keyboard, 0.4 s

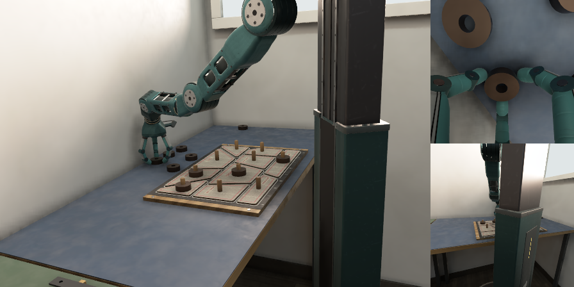R -253 450 1444, 0 100 0, 17 0 -98, 49, tips 0 -33 152, 28 16 152, -29 16 152. Base. Camera 1287, -2 27 96, 100 6 0

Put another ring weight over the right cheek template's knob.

> x12 thumb 0 5 -1 index -7 -4 -2 middle 6 -3 -2
